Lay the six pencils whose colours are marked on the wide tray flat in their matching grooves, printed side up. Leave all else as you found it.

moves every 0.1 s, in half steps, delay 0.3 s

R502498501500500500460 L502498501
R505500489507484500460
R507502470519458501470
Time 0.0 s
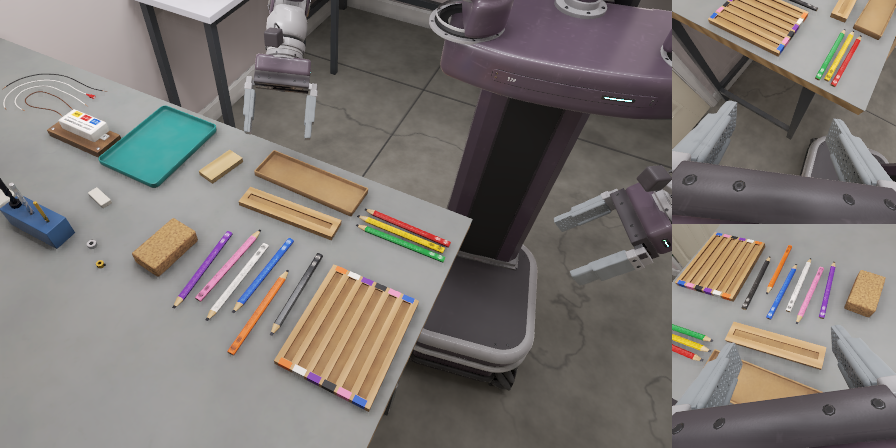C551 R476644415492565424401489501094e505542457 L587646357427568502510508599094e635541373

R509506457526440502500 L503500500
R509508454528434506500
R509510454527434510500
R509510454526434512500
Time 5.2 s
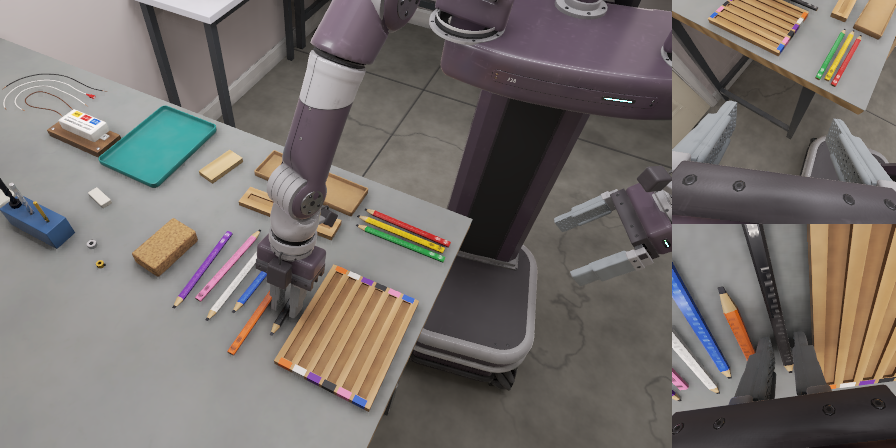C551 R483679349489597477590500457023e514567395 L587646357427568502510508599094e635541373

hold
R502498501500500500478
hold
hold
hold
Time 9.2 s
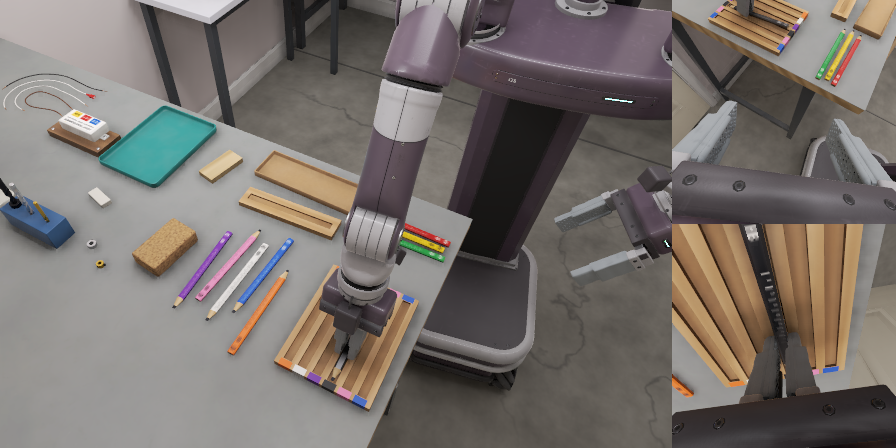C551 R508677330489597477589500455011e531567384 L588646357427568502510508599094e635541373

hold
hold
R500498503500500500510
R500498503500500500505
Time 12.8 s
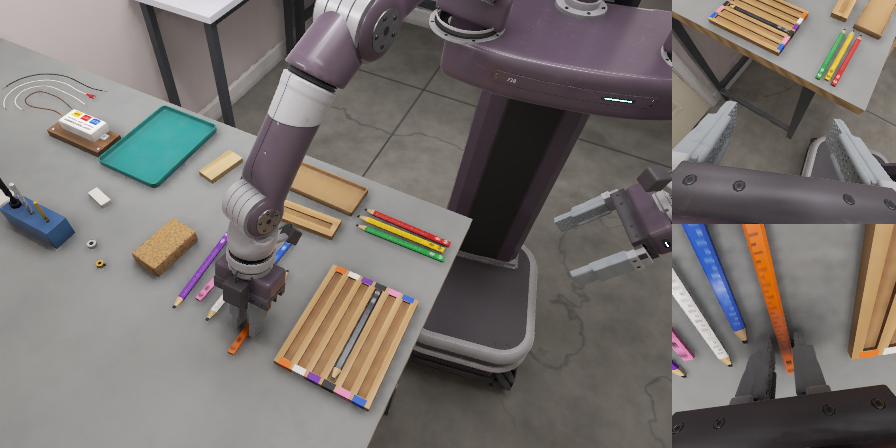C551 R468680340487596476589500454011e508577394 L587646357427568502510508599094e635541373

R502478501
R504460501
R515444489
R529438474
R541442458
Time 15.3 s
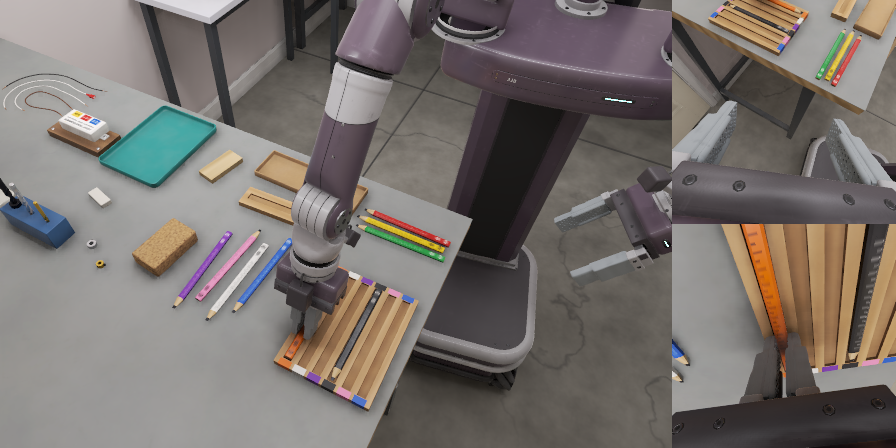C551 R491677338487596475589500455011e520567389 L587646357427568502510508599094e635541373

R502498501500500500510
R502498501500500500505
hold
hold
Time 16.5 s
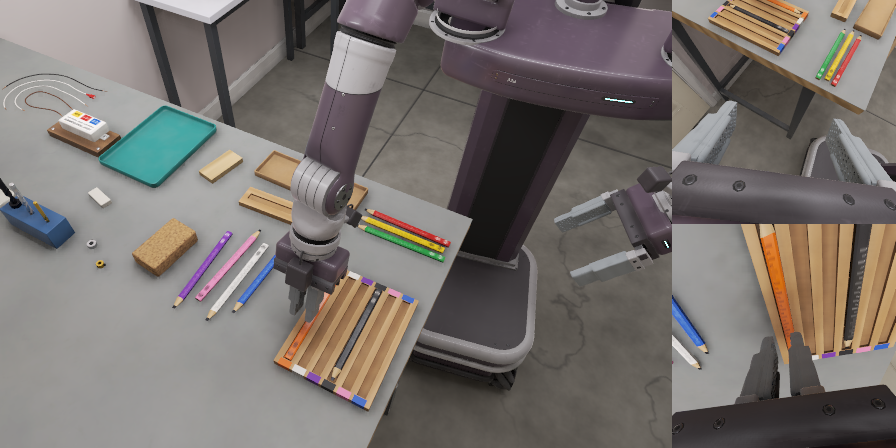C551 R491668343487596475588500453016e521559392 L587646357427568502510508599094e635541373

R501502513
hold
hold
R468502506500500500505
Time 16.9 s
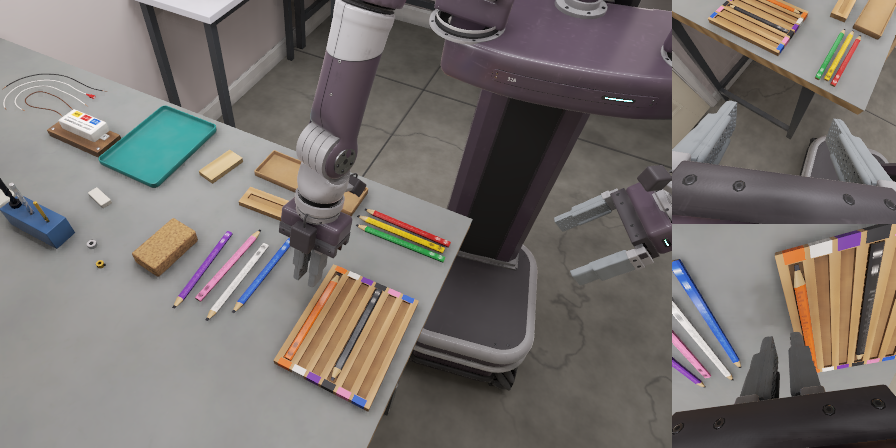C551 R491667356487596476587500450016e520552399 L587646357427568502510508599094e636541373

R434506509
R419514510
R419520510502500501500
R424530509
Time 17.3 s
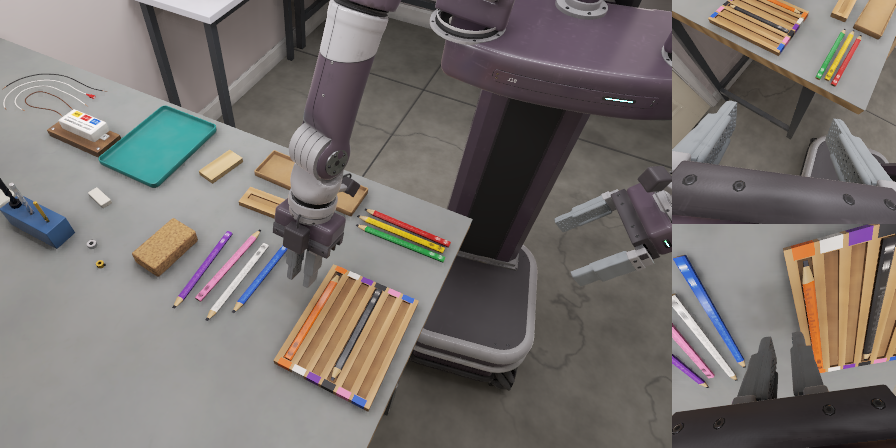C551 R487668356487596477587500450021e519553399 L588646357427568502510508599094e635541373

R434538509
R461536506
R486530502
R499520502
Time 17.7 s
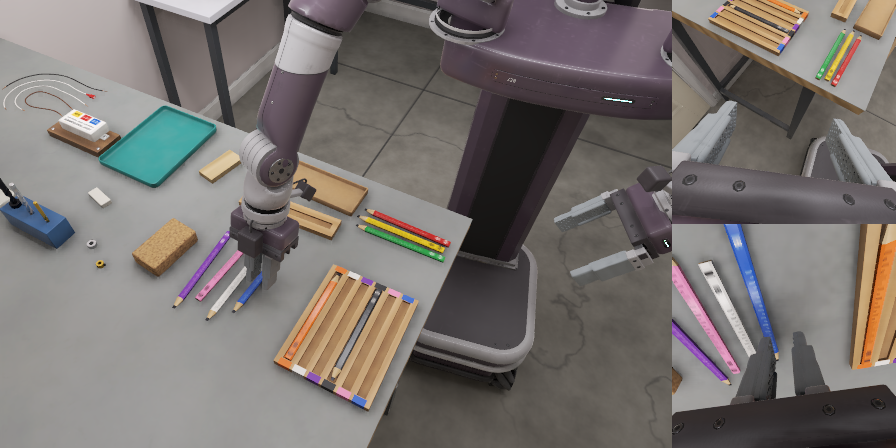C551 R470673358488597478587500451021e509561401 L587646357427568502510508599094e636541373

R503512502
R502504501
hold
hold
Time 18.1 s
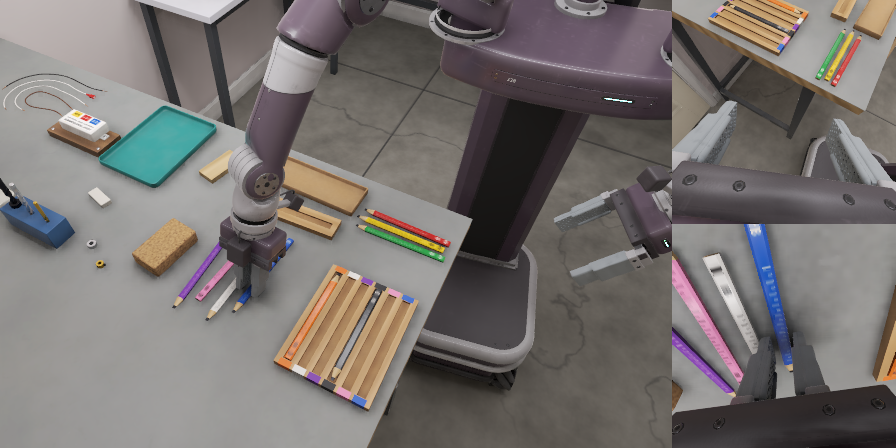C551 R467680358487597478587500450021e506569401 L587646357427568502510508599094e635541373

hold
R503498500500500500479
hold
hold
hold
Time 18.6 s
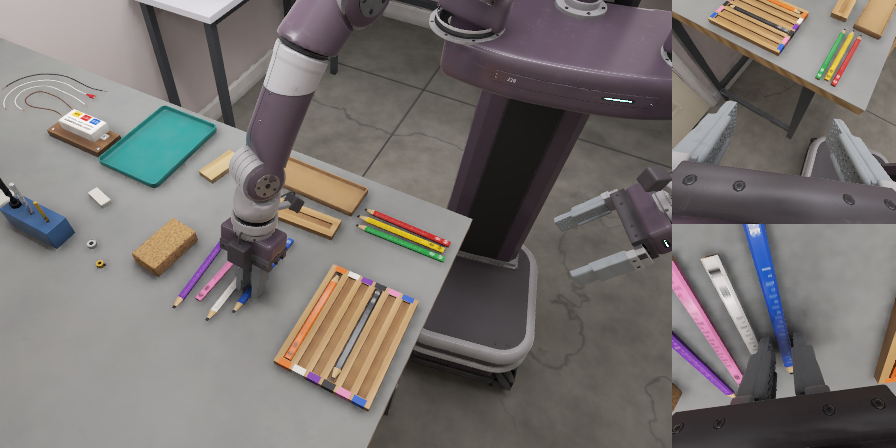C551 R467680358487597478587500450021e506570401 L587646357427568502510508599094e635541373

R502486504
R503468502
R521454495
R553452485
R580458475501498498500
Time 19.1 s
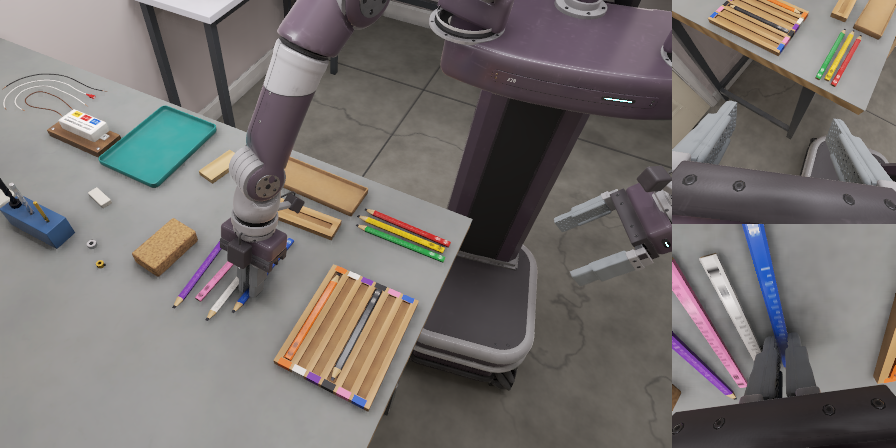C551 R467680358487597478587500450011e506569401 L587646357427568502510508599094e635541373

R594468470
R597480469500496500500
R600486469498496499500
R600492469
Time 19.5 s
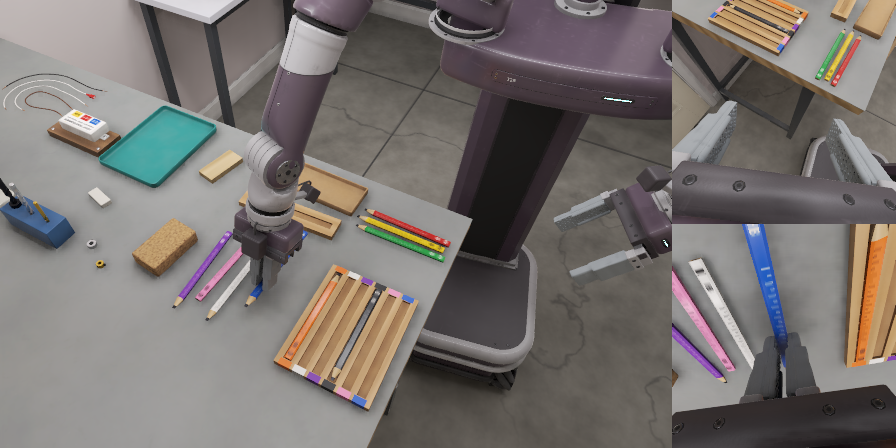C551 R476671355487597478587501451011e512560400 L587646357427568502510508599094e635541373

R597494469500498497500
R598498468500496500500
R600502469500496500500
R600506469
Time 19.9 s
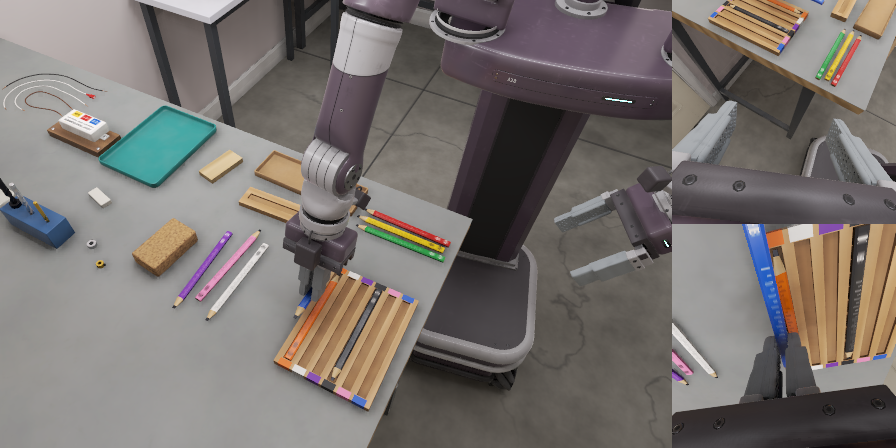C551 R496668348487597477588500452011e523554395 L587646357427568502510508599094e635541373

R597512469498496499500
R578514478
R541508491
hold
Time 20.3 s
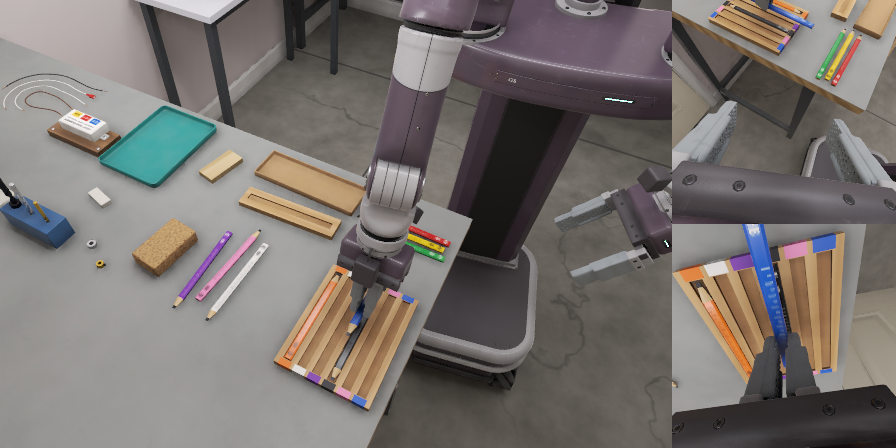C551 R516668341487597477589501454011e536553390 L588646357427568502510508599094e635541373

hold
hold
hold
R487502471
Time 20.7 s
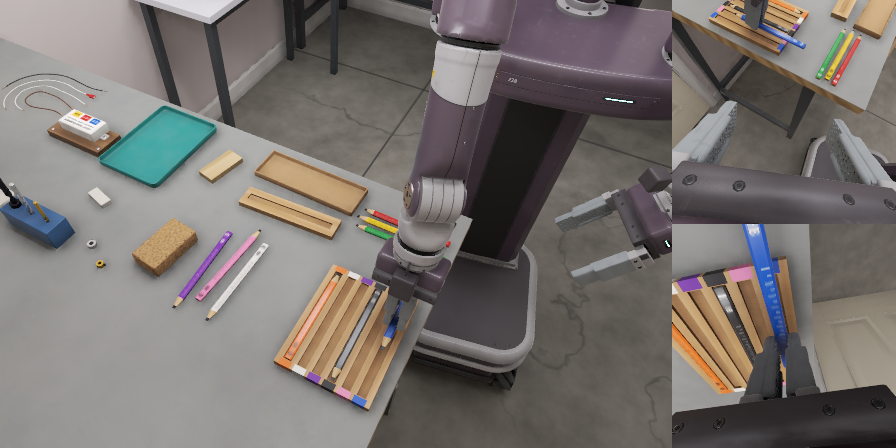C551 R526670338488596476589500455011e542555388 L588646357427568502510508599094e635541373

R471506442
R463514428
R466518435
R480520460
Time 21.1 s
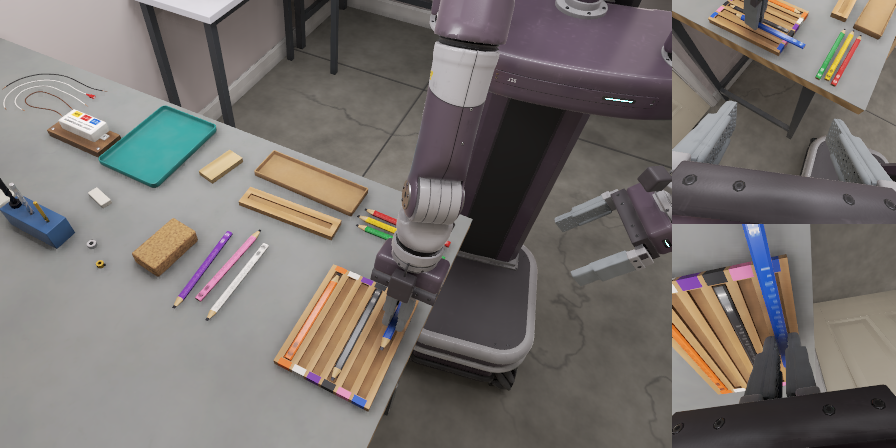C551 R525670336488596476589500455011e541556387 L588646357427568502510508599094e636541373

R493518485
R500514500
R500508503
R500504503
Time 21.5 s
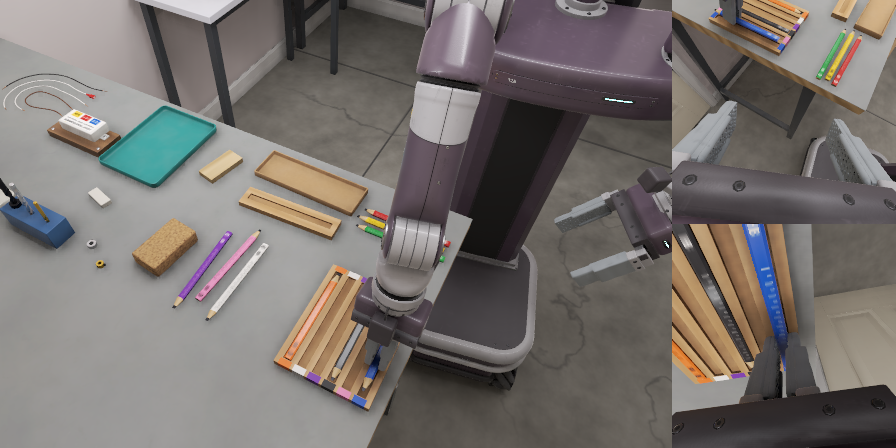C551 R518674324489597477589500455011e538566381 L587646357427568502510508599094e635541373

R500502503
hold
hold
hold
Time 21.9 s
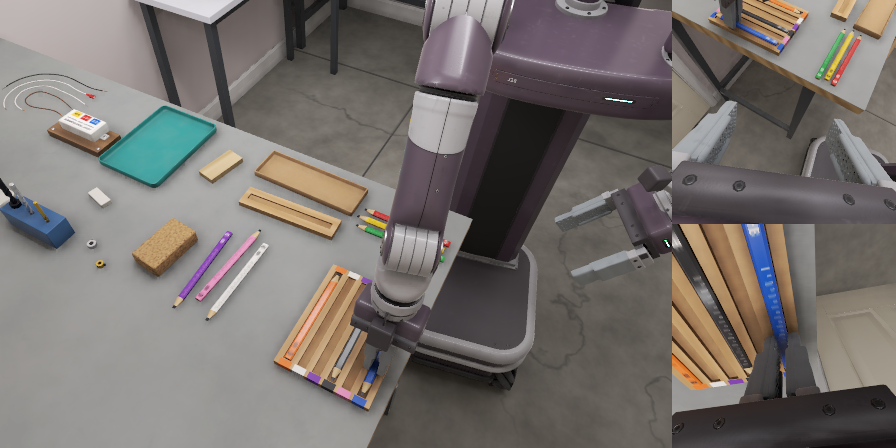C551 R518677324488596476589500455011e538568381 L588646357427568502510508599094e636541373

R502498501500500500510
R502498501500500500505
hold
hold
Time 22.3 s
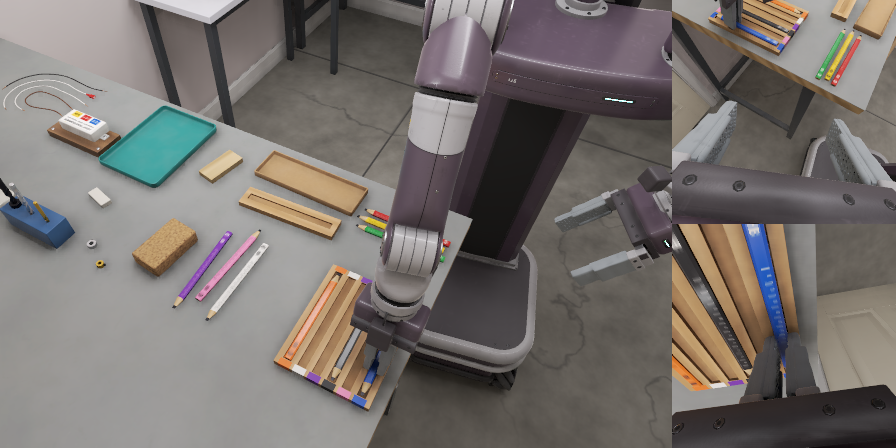C551 R518677324488596476589500455013e538568381 L588646357427568502510508599094e636541373

R500488503
R500472503
R484458515
R453452537
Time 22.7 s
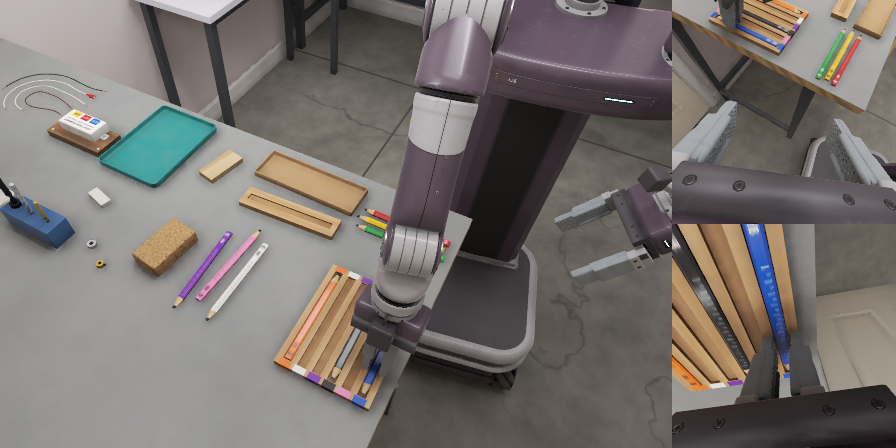C551 R519677324488597477589500455016e538568381 L588646357427568502510508599094e635541373

R429458557500502500500
R417472566
R415486569500502500500
R411494571499502502500
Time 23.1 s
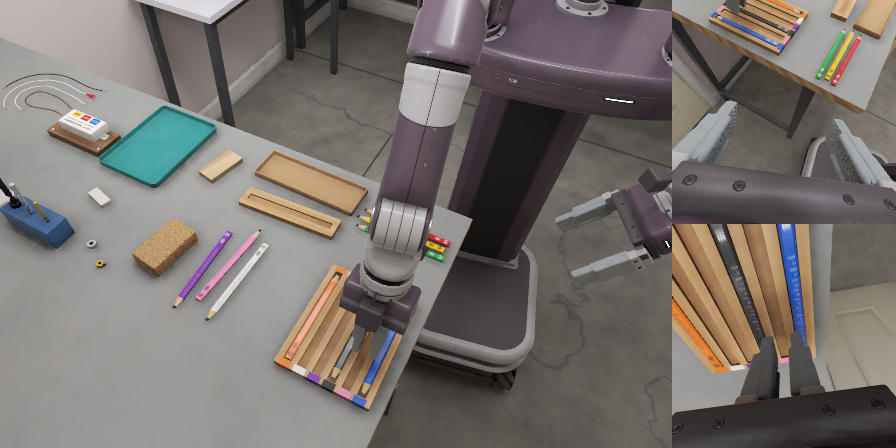C551 R512669328488596476589500455016e535561384 L588646357427568502510508599094e636541373

R412500572
R414504571502504501500
R432504556
R465502531
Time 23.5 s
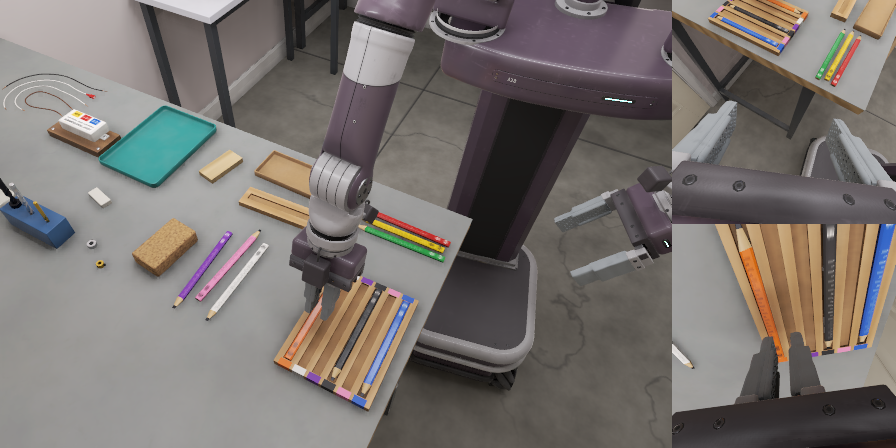C551 R494666342488596475589500454016e524555392 L587646357427568502510508599094e636541373

R493500510499500502500
hold
hold
hold
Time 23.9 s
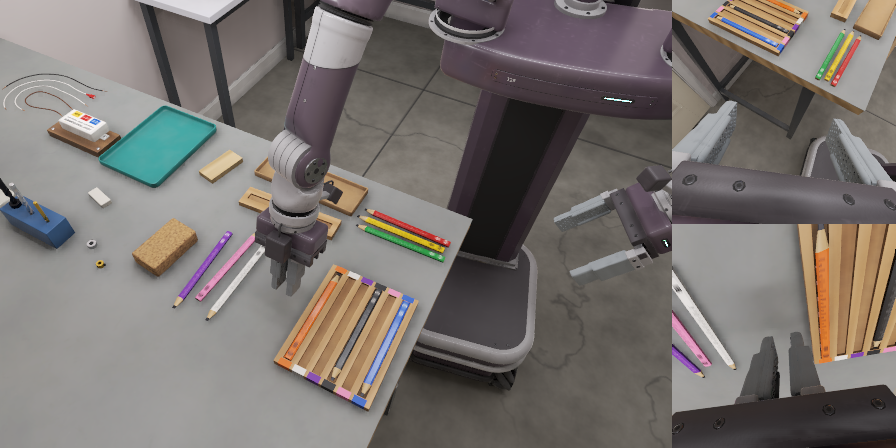C551 R483667351487596476588500453016e516556398 L587646357427568502510508599094e636541373

R465502504500500500506
R428506507
R409512510
R410518511
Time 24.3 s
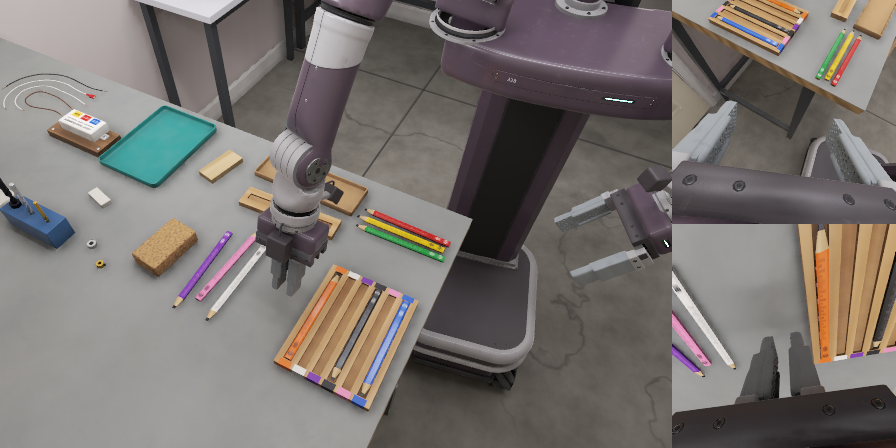C551 R483667351487596475588500453016e516556398 L587646357427568502510508599094e635541373

R417528511
R426536510
R455536507
R485530504
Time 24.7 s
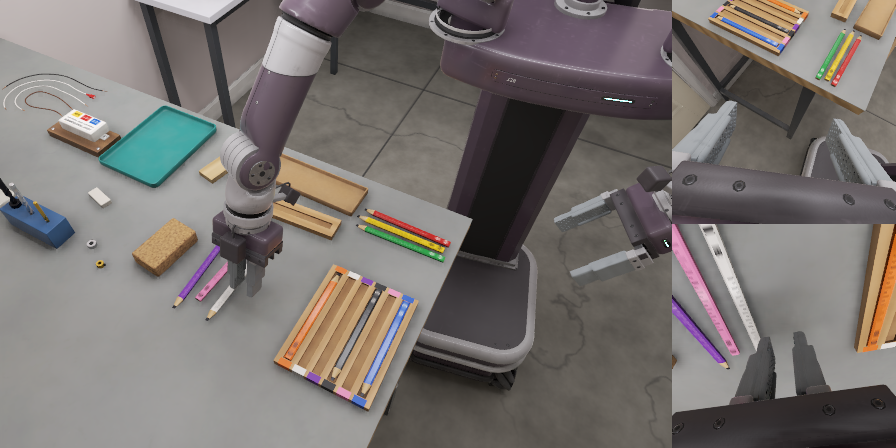C551 R464671353488596476588499453022e507564401 L587646357427568502510508599094e636541373

R500520503
R502512501
hold
hold
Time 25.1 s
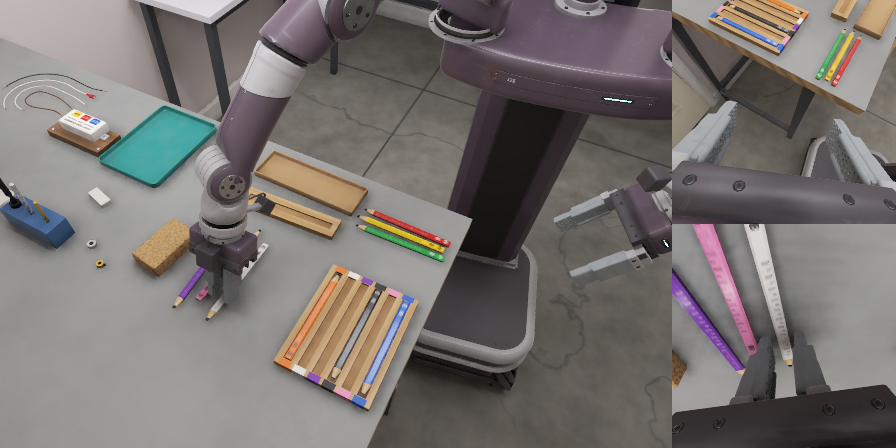C551 R456678354488596476588500453022e502574402 L587646357427568502510508599094e636541373

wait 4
R503498500
hold
hold
hold
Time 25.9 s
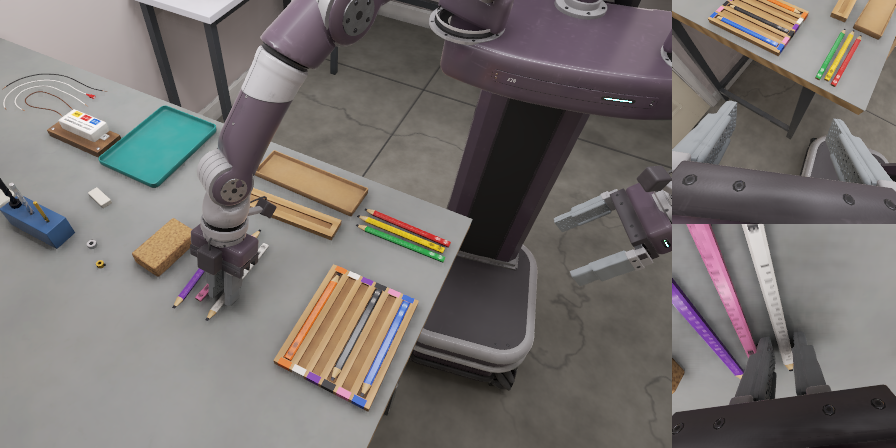C551 R456680354487596476588500453022e502576402 L587646357427568502510508599094e635541373

R503496502500500500478
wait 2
R502498501
R502488501
R502468501
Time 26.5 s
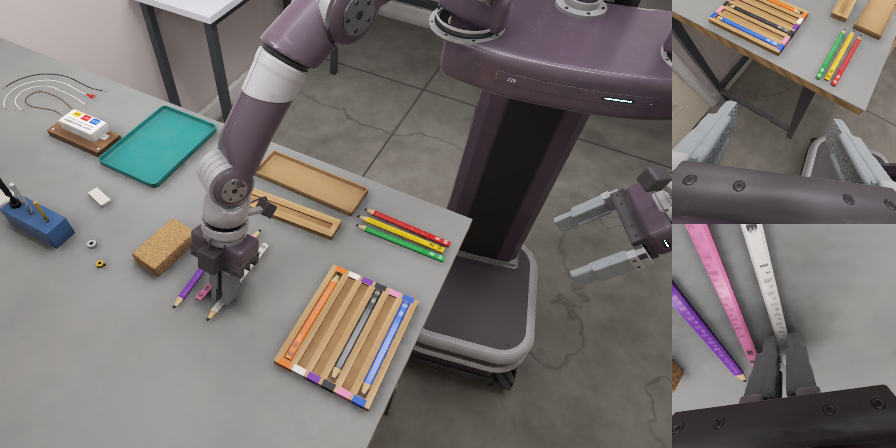C551 R456680354487596476588500453011e502576402 L587646357427568502510508599094e635541373

R520452493
R551446478
R578452465
R592466456501498498500
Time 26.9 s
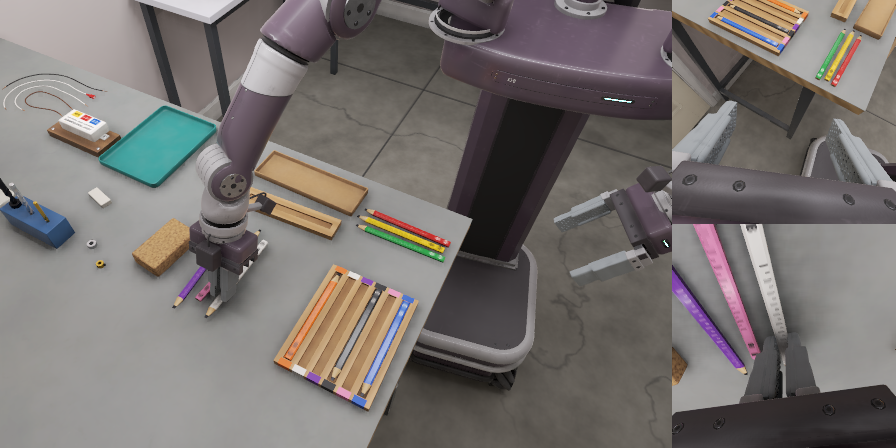C551 R456676354487596475588500453011e502574402 L587646357427568502510508599094e635541373

R597482455501496498500
R599492453
R597502455
R596512454500498500500
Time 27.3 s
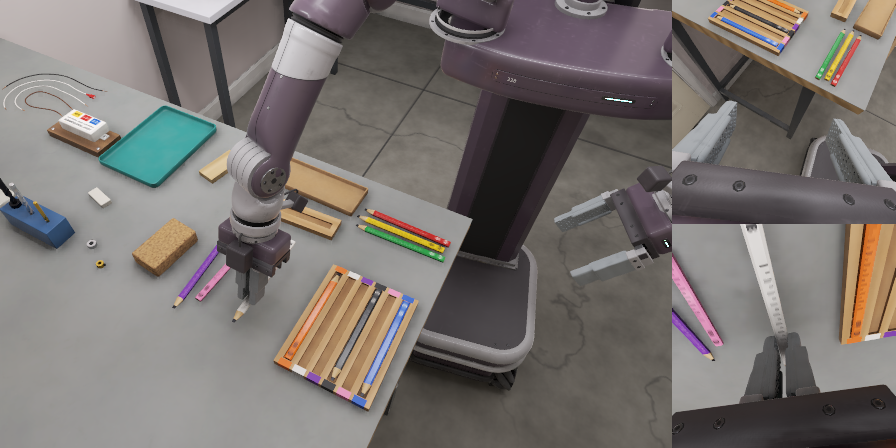C551 R472668346487596476588500453011e510563398 L587646357427568502510508599094e635541373

R575514465
R539508484
hold
R502498501
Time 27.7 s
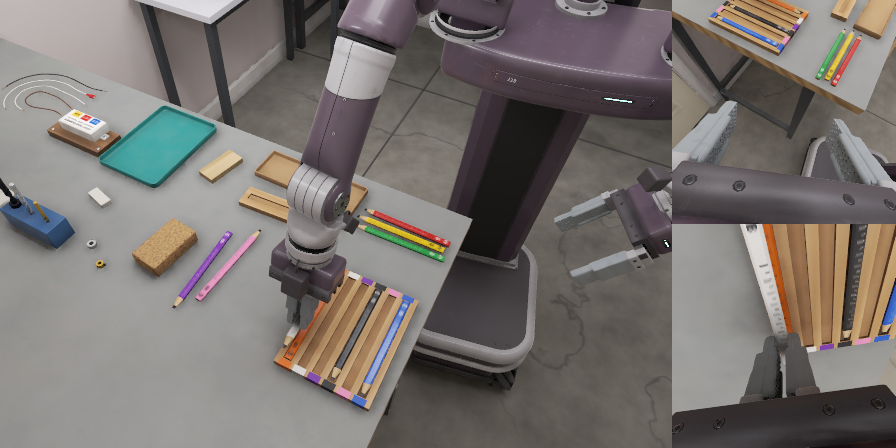C551 R492669336487596476589501455011e521561391 L587646357427568502510508599094e635541373

hold
R504508498
R511528495498500499500
R512536494
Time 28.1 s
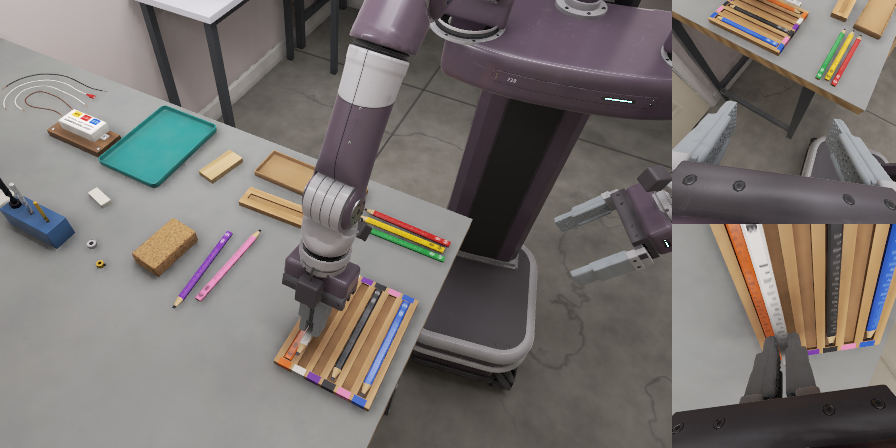C551 R494670335487596476589500455011e524561389 L587646357427568502510508599094e636541373

R507528498
R502516501
R502506504
hold
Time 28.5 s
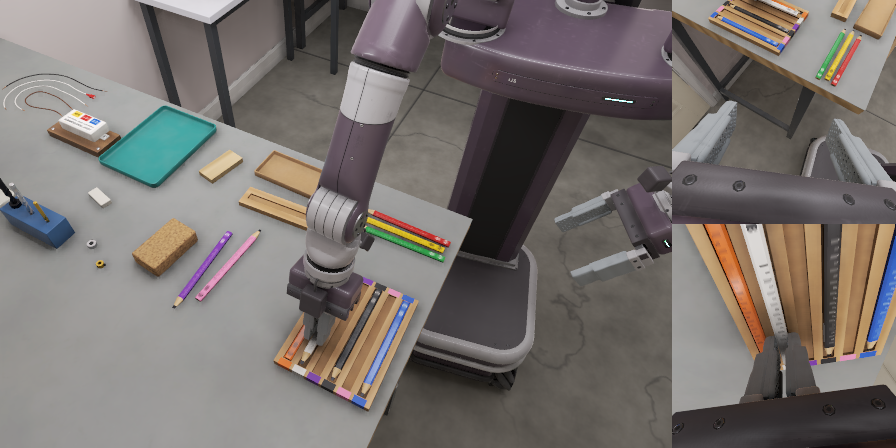C551 R496675334488596475589500455011e524566388 L588646357427568502510508599094e636541373

hold
hold
R502498501500500500510
R500498503500500500505
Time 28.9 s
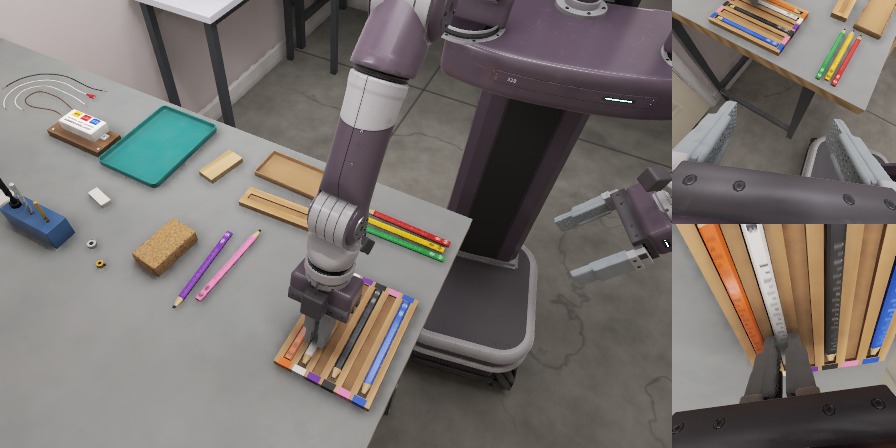C551 R496677334488596475589500455011e524567387 L587646357427568502510508599094e636541373

hold
hold
R502490501
R502472501
R491456516500502500500
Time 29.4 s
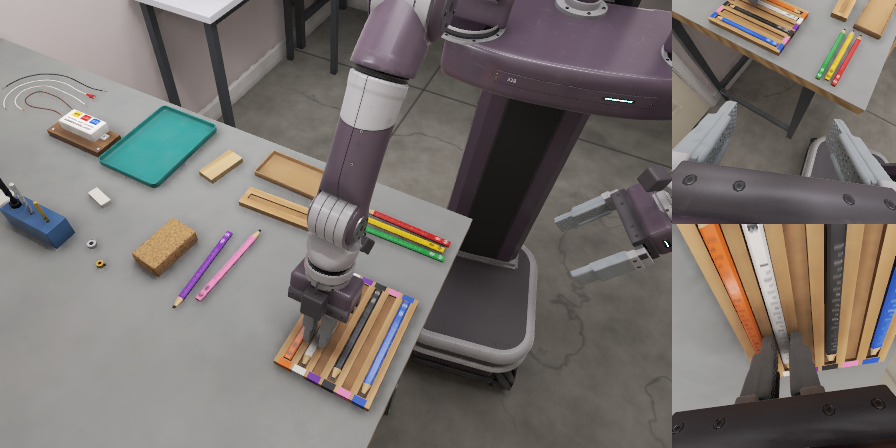C551 R496677334488596475589500455016e524567387 L587646357427568502510508599094e635541373

R471448543500504500500
R453456567500506500500
R445472579501508498500
R440490585503508500500
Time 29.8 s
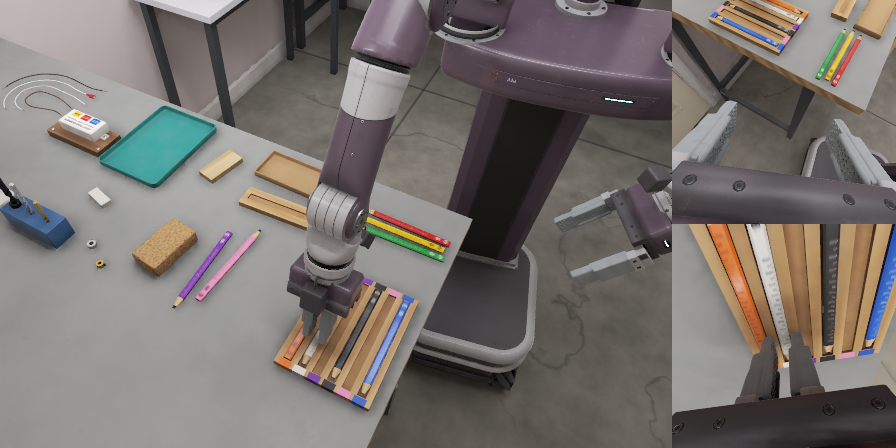C551 R495672335488596475589500454016e524563389 L587646357427568502510508599094e635541373

R439502587502506501500
R452506569502506501500
R478502536
hold
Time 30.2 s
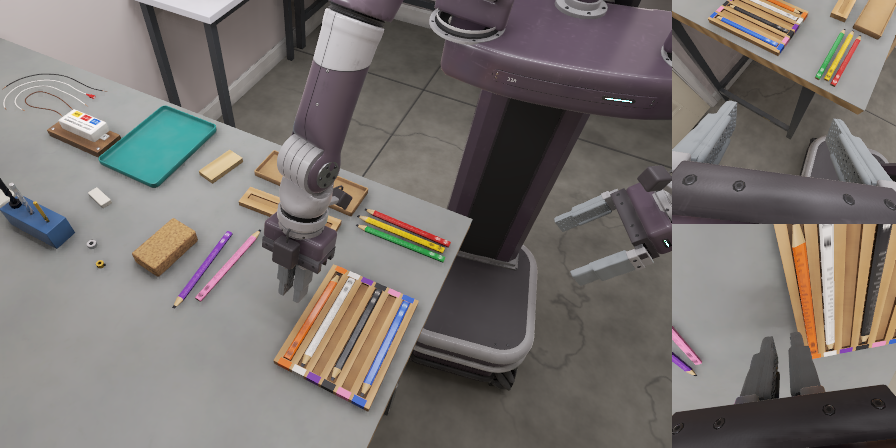C551 R484666350487596476587499450016e517555398 L588646357427568502510508599094e636541373

hold
R502500501
R481502506500500500506
R446504510
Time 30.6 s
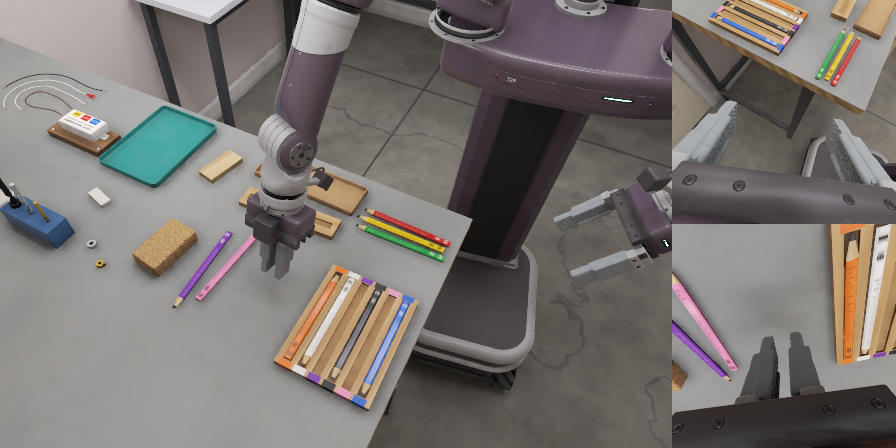C551 R478667359486596477585500448016e513555402 L587646357427568502510508599094e636541373

R421508514
R413514518
R414522516
R421532517
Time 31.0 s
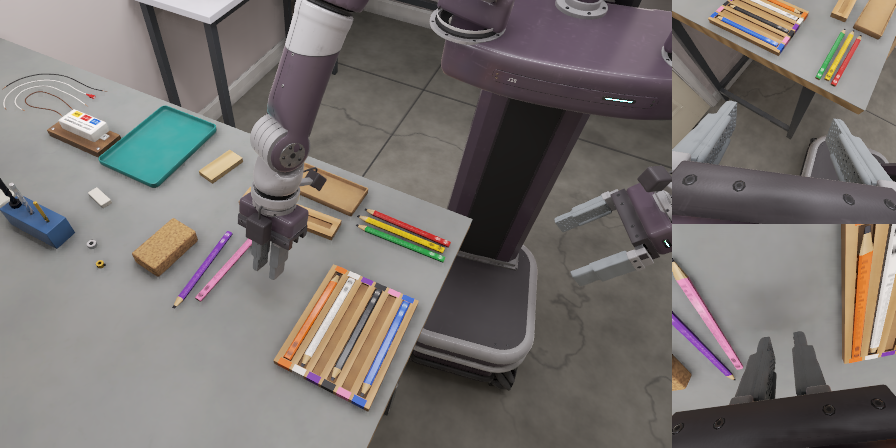C551 R473668360486596477585500448022e511557403 L588646357427568502510508599094e635541373

R441536514
R470534508
R494526501
R504516501
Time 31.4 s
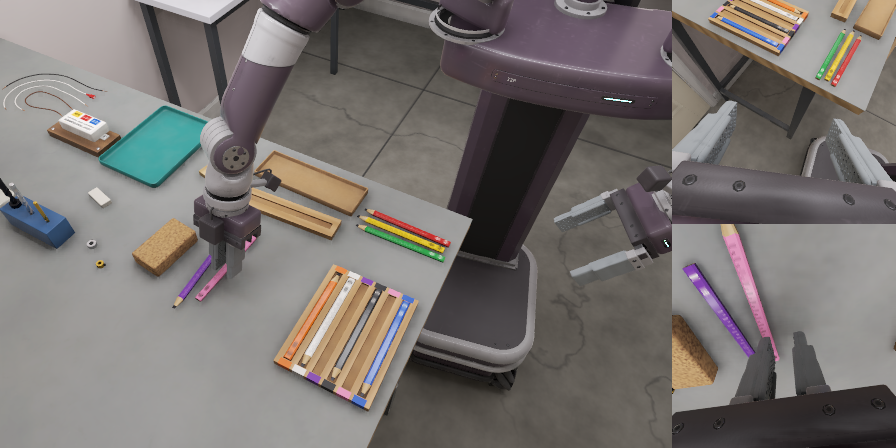C551 R455673363487596477586499448022e501567407 L587646357427568502510508599094e636541373

R504508501
hold
hold
R502498501
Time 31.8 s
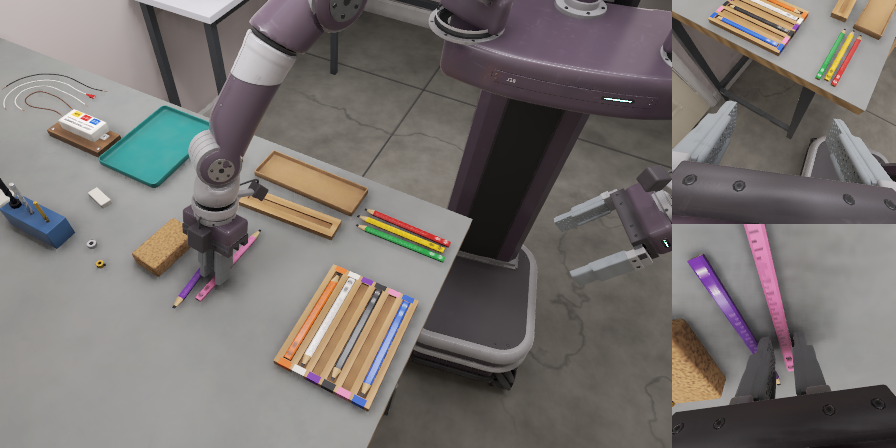C551 R451679364486596477585500448022e499574407 L587646357427568502510508599094e636541373

hold
R502498501500498500478
R502496501
hold
hold
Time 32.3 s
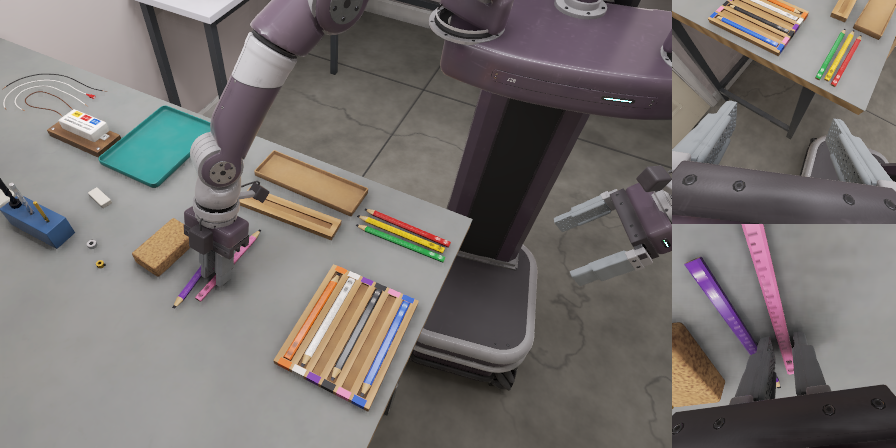C551 R451680364486596477585500448022e499575407 L587646357427568502510508599094e635541373

R503488502
R502468501
R521454488
R555450469
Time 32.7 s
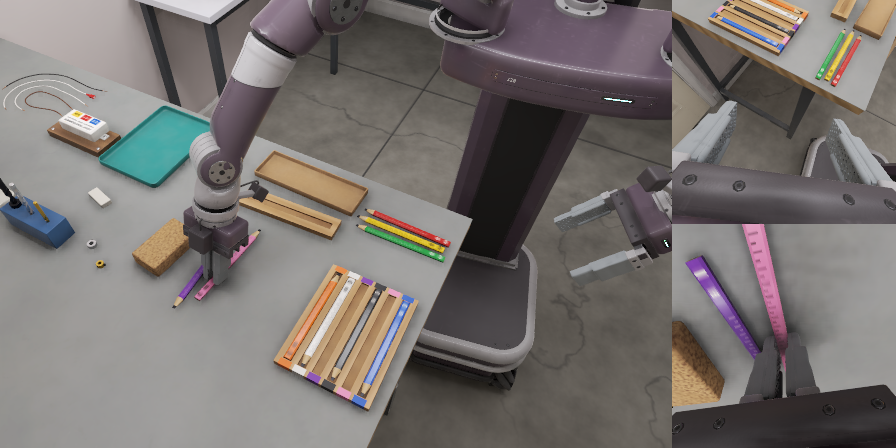C551 R451680364486596477586500449011e499575407 L587646357427568502510508599094e636541373

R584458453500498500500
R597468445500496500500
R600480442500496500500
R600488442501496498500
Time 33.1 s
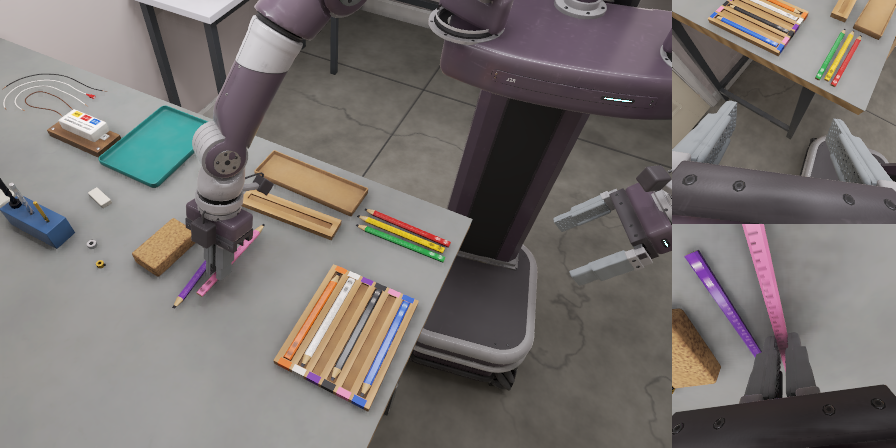C551 R456672361486596477586500448011e502567405 L587646357427568502510508599094e636541373

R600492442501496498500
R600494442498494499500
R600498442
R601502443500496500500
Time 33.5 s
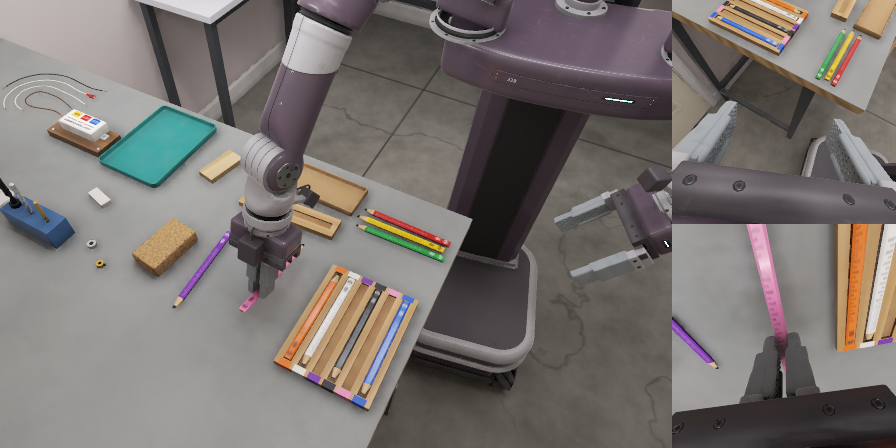C551 R476668349486596477587501450011e513560398 L587646357427568502510508599094e635541373

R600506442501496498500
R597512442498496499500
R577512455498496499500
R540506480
